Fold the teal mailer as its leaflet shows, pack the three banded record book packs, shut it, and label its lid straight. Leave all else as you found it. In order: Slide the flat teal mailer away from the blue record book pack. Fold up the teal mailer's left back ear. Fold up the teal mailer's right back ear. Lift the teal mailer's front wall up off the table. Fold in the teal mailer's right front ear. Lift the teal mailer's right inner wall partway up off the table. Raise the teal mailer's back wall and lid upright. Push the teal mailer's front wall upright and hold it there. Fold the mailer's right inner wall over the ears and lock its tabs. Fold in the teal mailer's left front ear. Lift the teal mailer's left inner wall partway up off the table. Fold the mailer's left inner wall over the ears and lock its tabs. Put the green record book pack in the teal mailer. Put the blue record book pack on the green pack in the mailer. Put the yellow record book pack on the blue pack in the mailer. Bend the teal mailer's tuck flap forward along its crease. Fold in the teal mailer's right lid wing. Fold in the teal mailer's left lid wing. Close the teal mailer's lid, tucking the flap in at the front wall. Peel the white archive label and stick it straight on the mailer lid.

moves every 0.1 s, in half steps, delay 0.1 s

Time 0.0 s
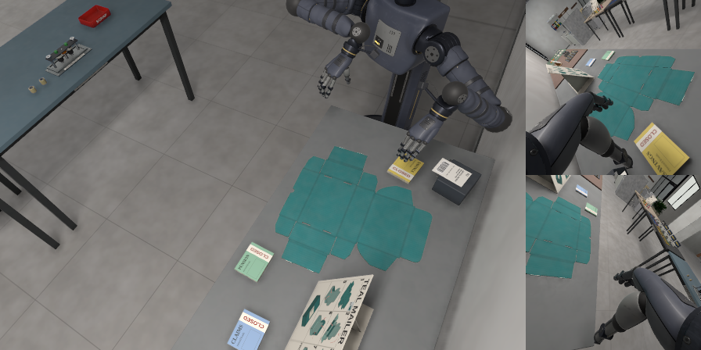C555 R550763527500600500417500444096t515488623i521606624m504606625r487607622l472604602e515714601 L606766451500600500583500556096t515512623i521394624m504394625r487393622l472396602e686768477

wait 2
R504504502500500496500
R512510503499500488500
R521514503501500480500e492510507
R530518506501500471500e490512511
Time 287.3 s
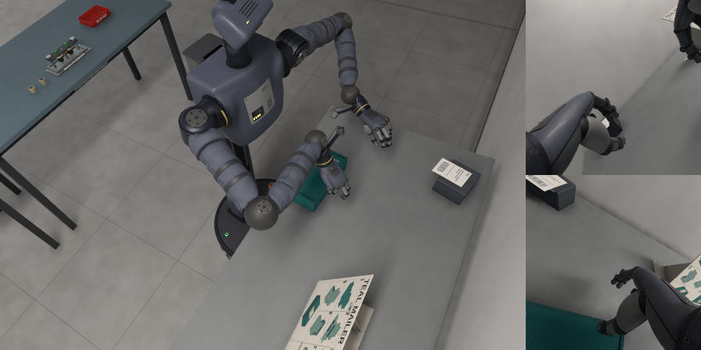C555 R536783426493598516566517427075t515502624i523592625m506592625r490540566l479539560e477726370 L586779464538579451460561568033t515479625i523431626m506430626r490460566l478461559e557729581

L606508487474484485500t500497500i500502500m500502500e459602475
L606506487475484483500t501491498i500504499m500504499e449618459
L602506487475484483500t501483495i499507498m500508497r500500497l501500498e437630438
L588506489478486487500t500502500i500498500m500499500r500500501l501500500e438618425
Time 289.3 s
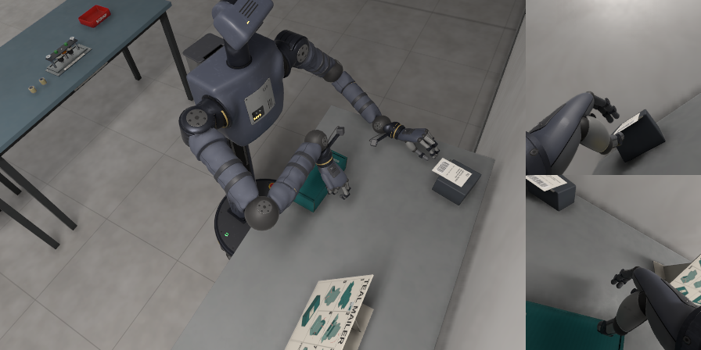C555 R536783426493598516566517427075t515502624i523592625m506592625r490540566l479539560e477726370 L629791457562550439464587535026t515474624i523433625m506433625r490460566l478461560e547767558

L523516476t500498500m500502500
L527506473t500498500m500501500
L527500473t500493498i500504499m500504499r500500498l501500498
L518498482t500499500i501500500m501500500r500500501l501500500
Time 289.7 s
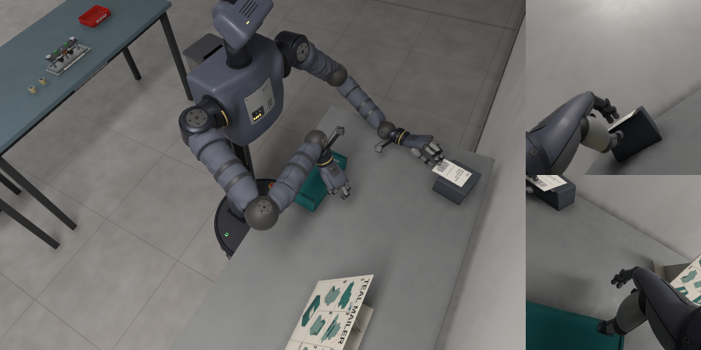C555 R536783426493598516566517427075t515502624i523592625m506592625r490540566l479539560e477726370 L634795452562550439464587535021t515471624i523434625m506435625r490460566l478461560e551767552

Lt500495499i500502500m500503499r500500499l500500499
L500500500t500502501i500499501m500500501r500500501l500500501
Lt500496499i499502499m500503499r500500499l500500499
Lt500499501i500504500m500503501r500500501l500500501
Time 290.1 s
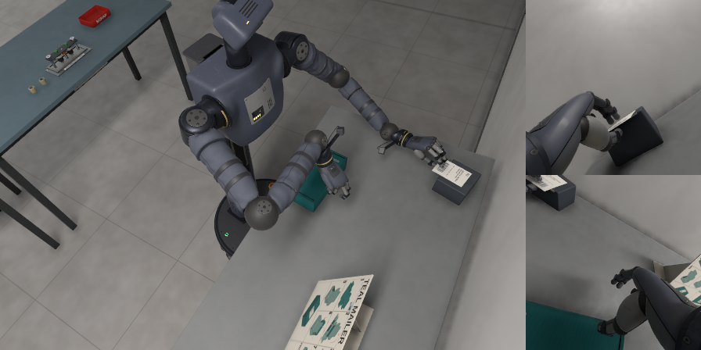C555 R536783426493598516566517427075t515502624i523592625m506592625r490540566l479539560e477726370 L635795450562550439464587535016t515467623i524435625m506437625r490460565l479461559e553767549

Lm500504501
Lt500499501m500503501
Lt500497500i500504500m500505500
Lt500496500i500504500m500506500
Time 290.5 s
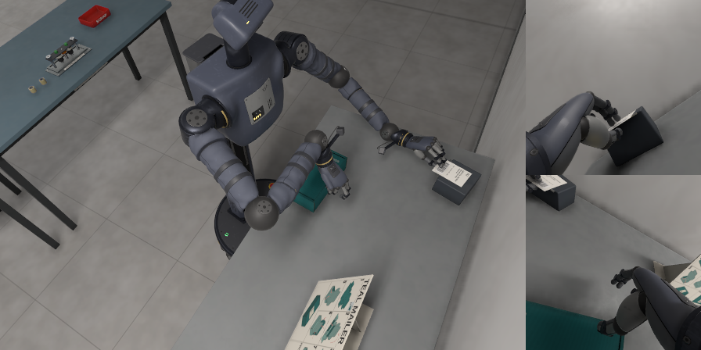C555 R536783426493598516566517427075t515502624i523592625m506592625r490540566l479539560e477726370 L635795450562550439464587535010t515465624i524439625m506441626r490460566l478461560e553767549

Lt500496500i500504500m500506500
Lt500496500i500504500m500505499
Lt500495500i500504500m500501499
Lt500499500i500505500
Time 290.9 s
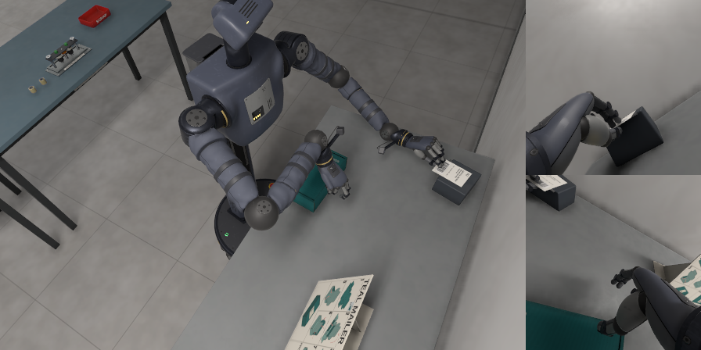C555 R536783426493598516566517427075t515502624i523592625m506592625r490540566l479539560e477726370 L635794450562550439464587535003t515463625i524445625m507446626r490460566l478461560e553767549

Lt500497499i500501500m499504499
Lt501491496i499503498m499507497r500500498l501500499
Lt501483494i498505497m499509496r500500497l501500497
Lt502481493i498506497m499510495r500500497
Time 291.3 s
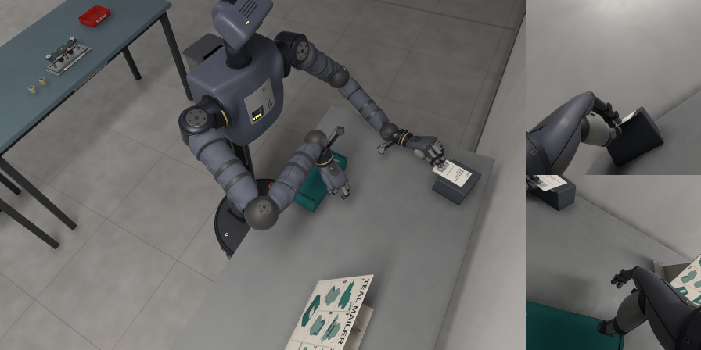C555 R536783426493598516566517427075t515502624i523592625m506592625r490540566l479539560e477726370 L635794450562550439465587535000t515462624i524447625m506446626r490460565l479461559e553767549

Lt502483494i499507497r500500497l501500497
Lt502485494r500500497
Lm500511495r500500497l501499498
Lr500500497l500500498
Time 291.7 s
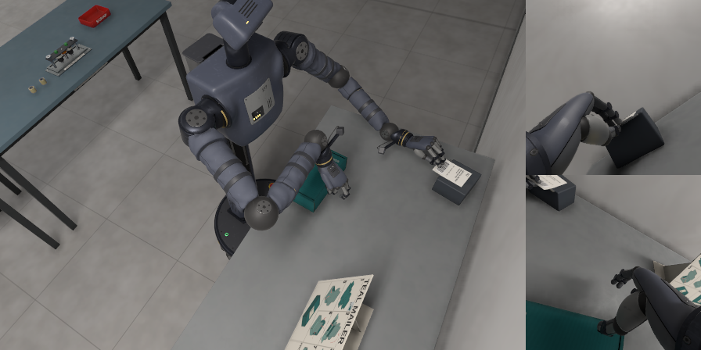C555 R536783426493598516566517427075t515502624i523592625m506592625r490540566l479539560e477726370 L635794450562549439465587534000t515459624i524447625m506446626r490460561l479461556e553767549

Ll500500498
Lr500499497l500500498
hold
hold
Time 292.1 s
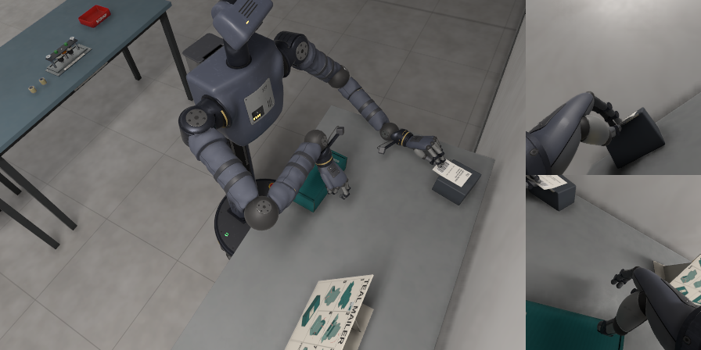C555 R536783426493598516566517427075t515502624i523592625m506592625r490540566l479539560e477726370 L635794450562549439465587534000t516459624i524447625m507446626r490460558l479460553e553767549

L500498500r499499499l500499499
L500488500
L500482500e489506504
L499474502r500499499l500499499e487508505
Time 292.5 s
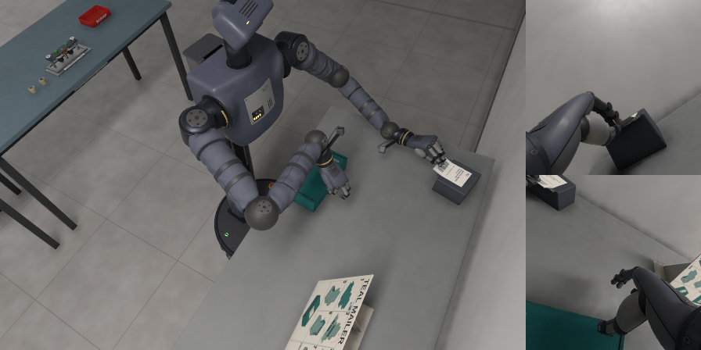C555 R536783426492598516566517427075t515502624i523592625m506592625r490540566l479539560e477726370 L636792450562550439464587535000t516458623i524447624m507447626r490459557l478459552e553767550

L496456503e485506508
L497434501500498500500e479512506
L500432500t501487495i498507497r500499499e474522494
L499440497500500500500e461538474
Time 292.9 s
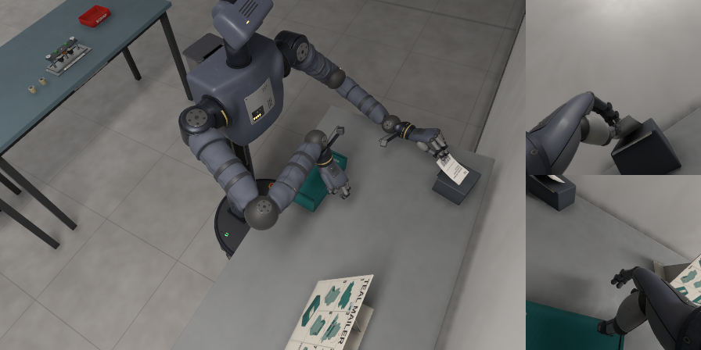C555 R536783426493598516566517427075t515502624i523592625m506592625r490540566l479539560e477726370 L636781450562550440464587535000t516458623i524447624m507448626r490458556l478459551e550769550

L498442495e430566426
L499434497e417574384
L500438504e442546396
L500458504e478516445
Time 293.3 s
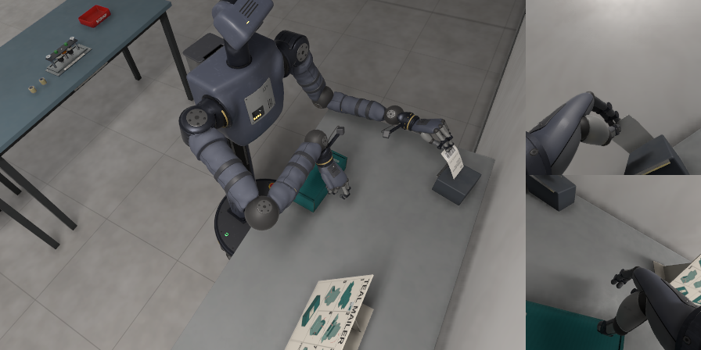C555 R536783426493598516566517427075t515502624i523592625m506592625r490540566l479539560e477726370 L635768450562550440464587535000t516458623i524447624m507448626r490457556l478459551e536781536

Le496504485
hold
hold
hold
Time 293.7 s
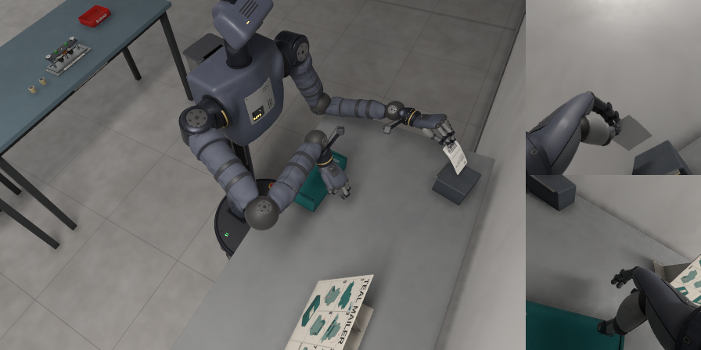C555 R537783426492598516566517427075t515502624i523592625m506592625r490540566l479539560e477726370 L636765451562550440464587535000t516458623i524447624m507448626r490457556l478459551e533784529

hold
L499498497
hold
hold
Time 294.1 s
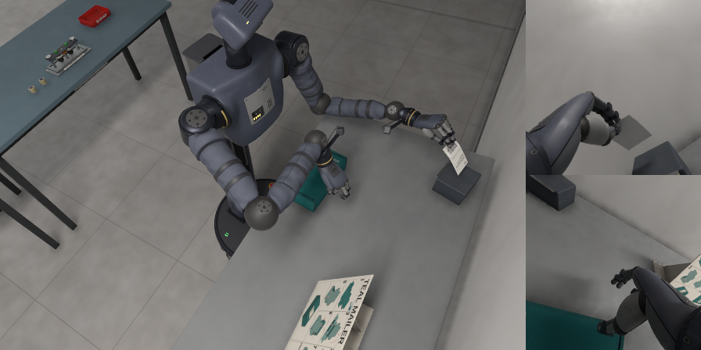C555 R536783426493598516566517427075t515502624i523592625m506592625r490540566l479539560e477726370 L635764450562550440464587535000t516458623i524447624m507448626r490457556l478459551e534784528

L498500499t500488496m498509495
hold
hold
B496500503
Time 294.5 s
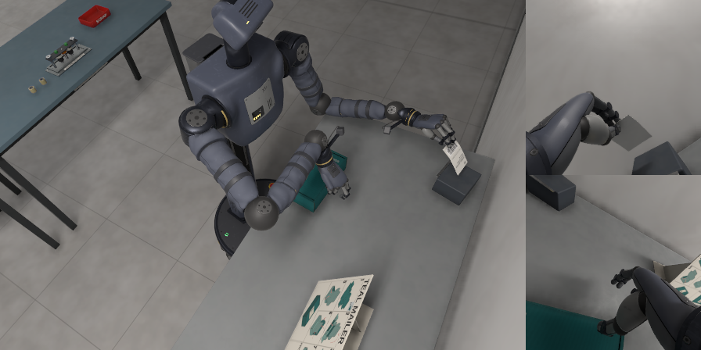C555 R536783426493598516566517427075t515502624i523592625m506592625r490540566l479539560e477726370 L635764450562550440464587535000t515458624i524447624m506448626r490457556l478459551e533784528

B485500511
B469500520
B456499525
R490494511 L489490513 B448499529
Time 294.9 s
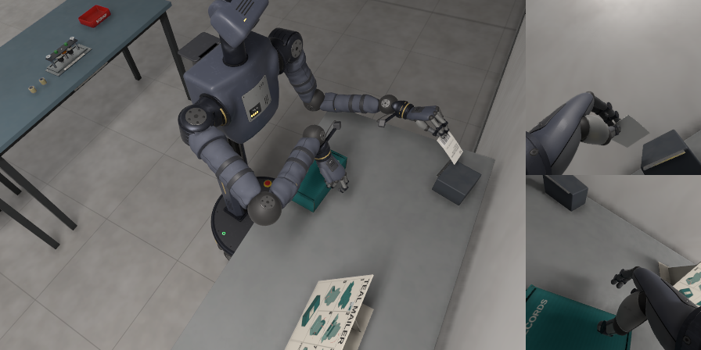C555 R534783435491598516570518431075t515502624i523592625m506592625r490540566l479539560e478726375 L632766465565551444461586533000t515458624i524447624m505448626r490457556l478459551e526784536

B446499532
B451500529
B461500524
B475501516
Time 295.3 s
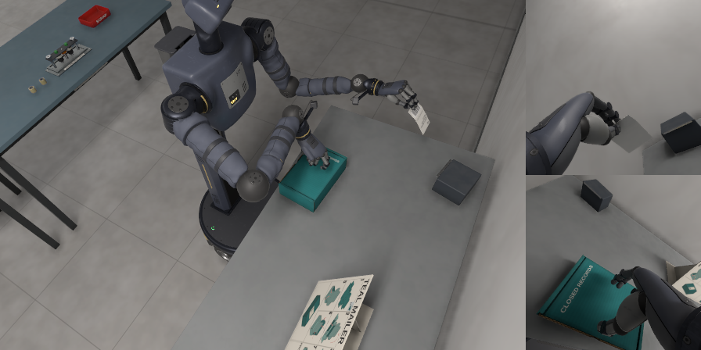C555 R520782459490598514577517438075t515502624i523592625m506592625r490540566l479539560e472726392 L613764499571550450459587528000t515458624i524447624m505448626r490457556l478459551e503784557

L505504494 B490501505
hold
hold
R502502496
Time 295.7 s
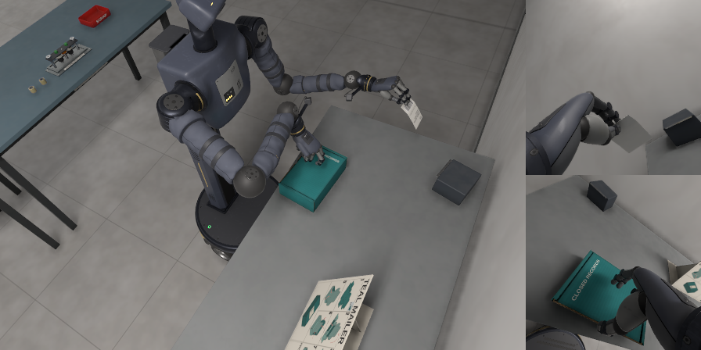C555 R517783461490598514578517439075t515502624i523592625m506592625r490540566l479539560e469726396 L610764502572550451459587528000t515458624i524447624m505448626r490457556l478459551e496784562

hold
hold
hold
L502502496
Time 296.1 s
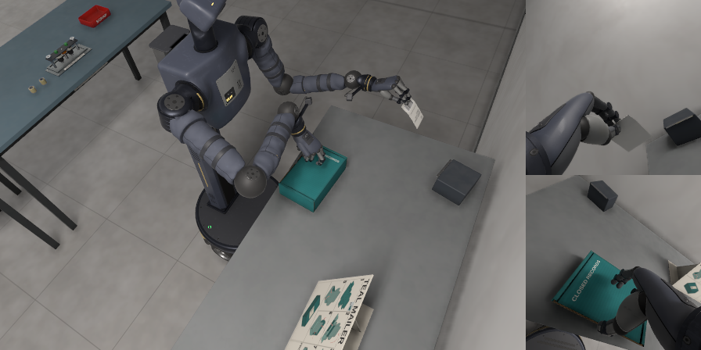C555 R517783462490598514578517440075t515502624i523592625m506592625r490540566l479539560e470726396 L610764504572550452458587528000t515458624i524447624m505448626r490457556l478459551e496784562

hold
hold
R491496478498484495500t500505500i500494500m500495500 L460500478498500499500 B500500500
R483492454497468492500 L421500452497502496500
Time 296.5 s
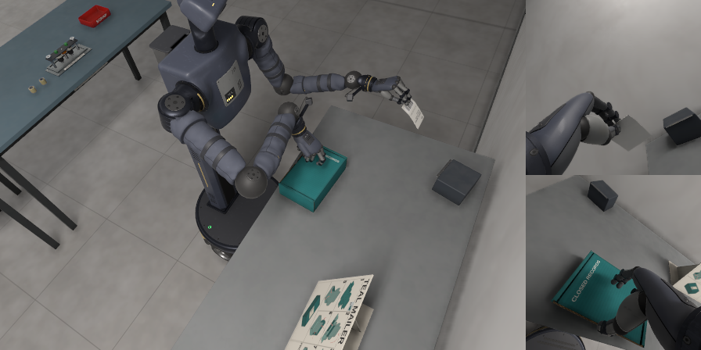C555 R518783462490598514579517441074t515502624i523592625m506591625r490540566l479539560e470726396 L610764503572550452458587528000t515458624i524447624m505448626r490457556l478459551e496784562

R478492440495464491500t500505500i501495500m500495500 L403500439e415524447
R478492440496464489500t500504500i501495500m500495500 L404498437500500496500e415516450
R481492444496462489500t500504500i500495500m500495500 L408500442497500496500
R484492446497462492500t500504500i500495500m500495500 L411502445497502496500e417504469
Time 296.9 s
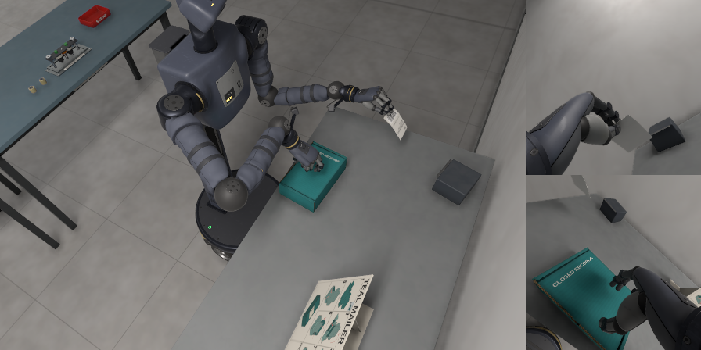C555 R513781449494599509593509464060t515508624i524584625m506584625r490540566l479539560e457722384 L590765490573547451461588527000t515458624i524447624m505448626r490457556l478459551e479789551

R482492445497464492500t500504500i500495500m500495500 L409502445497502496500e427500491
R481492444496464489500t500504500i500495500m500495500 L407502444497502496500i498508496e431498500
R479492443496464489500t500504500i500495500m500495500 L406500443497502496500e430494497
R481492444495464491500t500504500i500495500m500495500 L406500441497502496500e430490493
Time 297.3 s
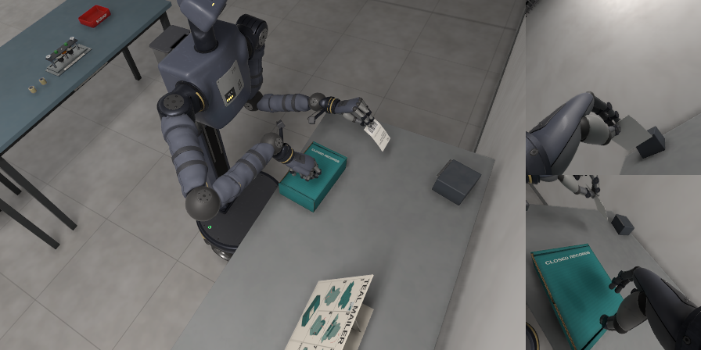C555 R510779437499600505600501491049t515513624i524577625m506578625r490540566l479539560e438717375 L570765478574544449463590525000t515458624i524447624m505448626r490457556l478459551e462789546

R482492445495462491500t500504500i500495500m500495500 L429500454496502498500
R483494447497464492500t500504500i500495500m500495500 L468500480498502499500
R490496466498478495500t500504500i500495500m500495500
Rt500504500i500495500m500495500 L504502502
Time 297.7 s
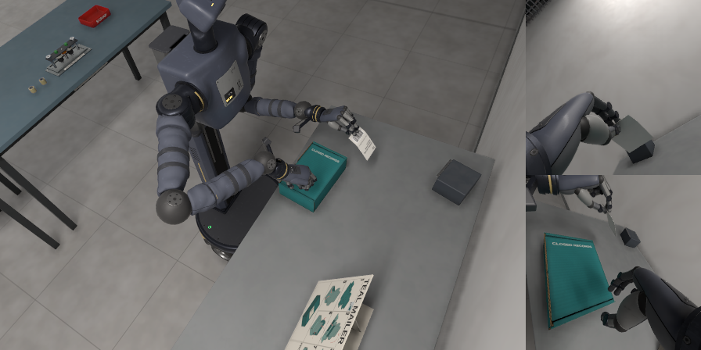C555 R506778425505600503598495517038t515518624i524571625m506571625r490540566l479539560e420712370 L558764470574543448465590524000t515458624i524447624m505448626r490457556l478459551e451787544

R502500501500500500500t500505500i500495500m500495500
Rt500505500i500495500m500495500
Rt500505500i500495500m500495500
Rt500505500i500495500m500495500
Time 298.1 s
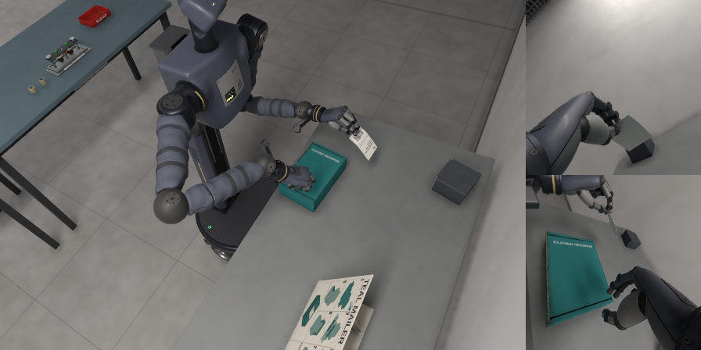C555 R506778425505600503598494518026t515524625i524565625m506565625r490540566l479539560e418711370 L558765470574543448465590524000t515458624i524447624m505448626r490457556l478459551e451787544

Rt500505500i500495500m500495500
Rt500505500i500495500m500495500 L501500503
Rt500505500i500495500m500495500
Rt500505500i500495500m500495500
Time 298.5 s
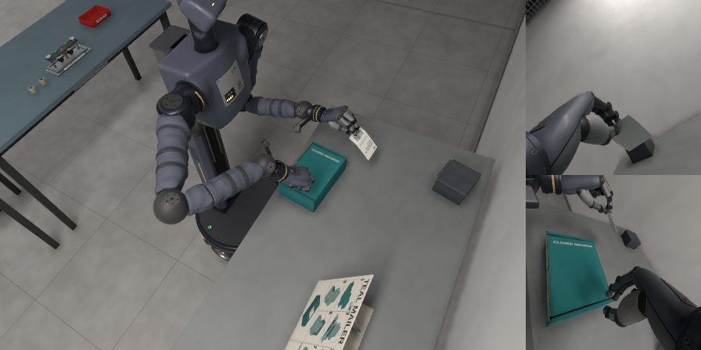C555 R506778425505600503598495518014t515530625i524558625m506559625r490540566l479539560e418711370 L558765470574543448465590524000t515458624i524447624m505448626r490457556l478459551e451787544

Rt499505500i500495500m500495500 Lt500488495i498508497m500510494
Rt499505500i500494500m500495500
Rt500506500m500496500
R497498492501496498500t500506500 L506502510497504496500m499509495
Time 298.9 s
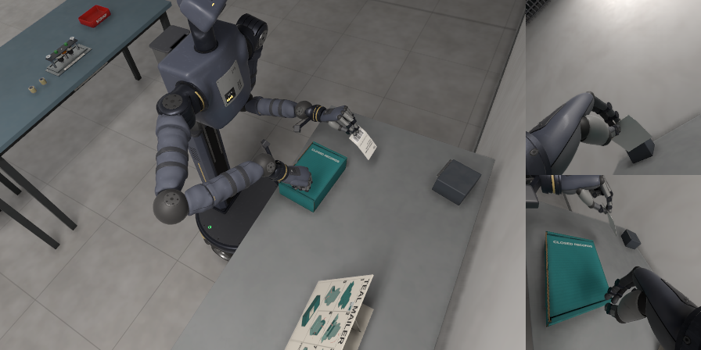C555 R506778425505600503598495518001t515536625i524552626m506552625r490540566l479539560e418711370 L558765470574543448465590524000t515458624i524448624m507448625r490457556l478459551e451787544

R493496479499488497500t500506500 L517502524493512492500
R488496470497482496500t500503499i499499499m500498499e470478499 L526502537488518488500
R488498470498480495500t501507497i499496498m500496498r500501498l500500499 L531502542487518485500e612486639
R492496476500484496500t501507497r500500497l500500497 L524502534490514488500e593474610
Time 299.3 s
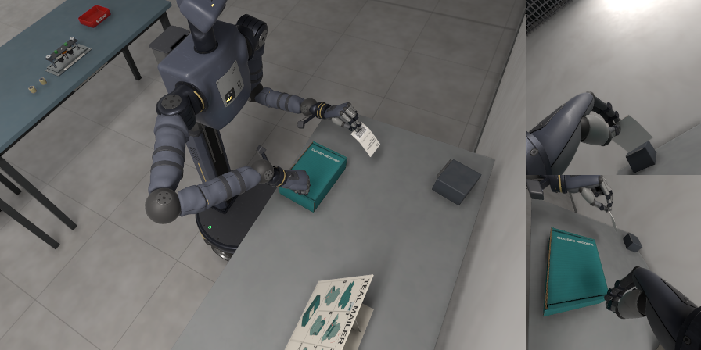C555 R504777420507600503596492527000t515540625i524550625m506551625r490540566l479539560e414709370 L562765476571534439474594522000t515459623i524448624m507448625r490457556l478459551e463789560

Rt500504499i499498500m500498500r500500497 L512502517e545482553
Ri499499500m499498499r500500497l500500497
Rl500501498
Rt500503499m500499499r500501498
